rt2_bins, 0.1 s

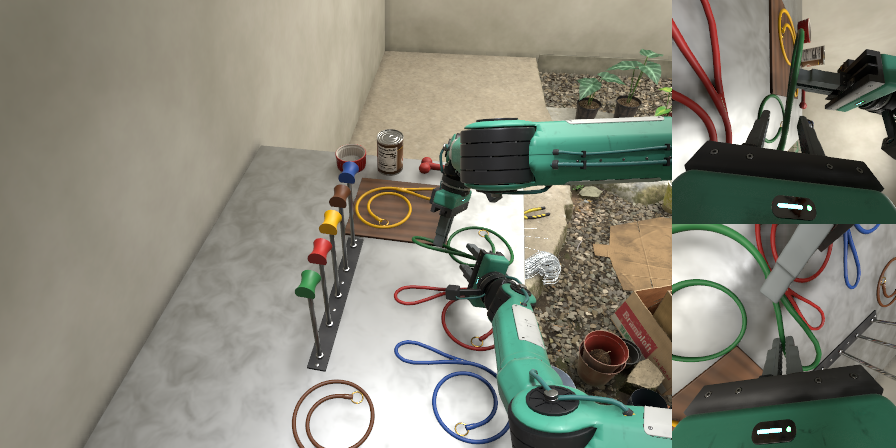R 508 -426 82, 23 40 -89, 46 76 46, 6. L 449 -378 73, 23 -91 -34, -25 -39 89, 41. Camera 633 416 942, 9 -72 -69, -100 -6 -7

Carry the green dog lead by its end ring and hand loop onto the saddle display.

0 128 128 128 128 128 128 255 128 127 128 128 128 128 160
